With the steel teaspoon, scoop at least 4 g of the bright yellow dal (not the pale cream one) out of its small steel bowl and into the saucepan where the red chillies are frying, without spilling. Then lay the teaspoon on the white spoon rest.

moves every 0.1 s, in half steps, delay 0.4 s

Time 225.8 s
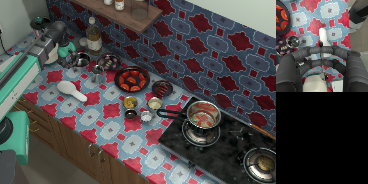C550 R409852598510599492429502430000t518492629i518506629m482509630r482492631e393791579

hold
hold
R500506500
R500514500e498514500
R500524500e498524500
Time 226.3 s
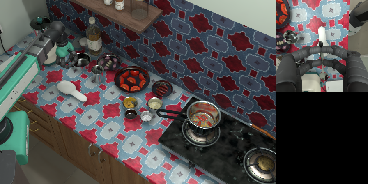C550 R408852598510599492434501425000t518492629i518506629m482509630r482492631e392791580

R500534500e498534500
R500544500e500540500
R500552500e500542498
R500556500e502542498
R500556500e500542500
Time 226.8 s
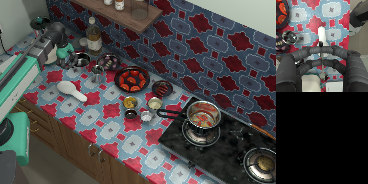C550 R408855598510599492434501425000t518492629i518506629m482509630r482492631e392794580

R500554500e500542500
R500556500e500542500
R500554500e500542500
R500554500e500542500
R500554500e500542500
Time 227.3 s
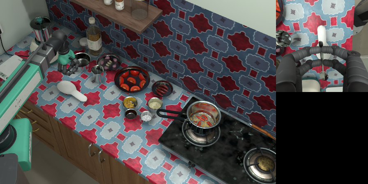C550 R407867598509599493434501425000t518492629i518506629m482509630r482492631e392806579

R500556500e500542500
R500556500e500542500
R500554500e500542500
R500556500e500542500
R500556500e500542500
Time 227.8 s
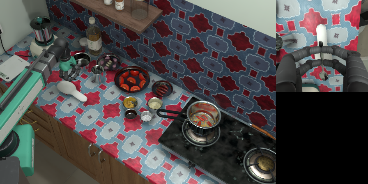C550 R407880598509599493434501425000t518492629i518506629m482509630r482492631e392819579

R500554500e500542500
R500554500e500542500
R500554500e500542500
R500554500e500542500
R500548500e498542500
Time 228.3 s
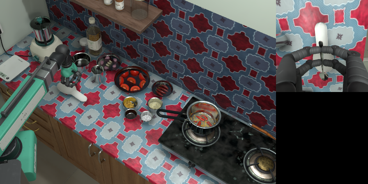C550 R407892598509599493434501425000t518492629i518506629m482509630r482492631e392831579

R500540500e498540502
R500526500e498526502
hold
R500500500
hold
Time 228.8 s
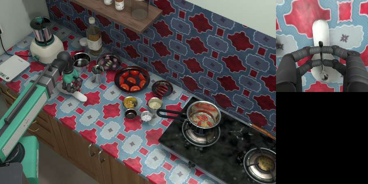C550 R407905598510599492434501425000t518492629i518506629m482509630r482492631e392844580

hold
hold
hold
hold
hold
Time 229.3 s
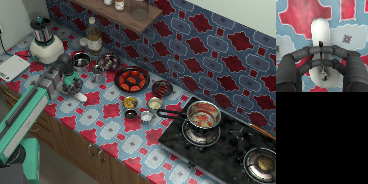C550 R408908598510599492434501425000t518491629i518506629m482509630r482491631e392847580

hold
Rt500498500i500502500m500499498r500502497
Rt500493501i500509501m500505500r500495499
Rt500489502i500513502m500510501r500489500
Rt500491501i500512502m500511501r500489500
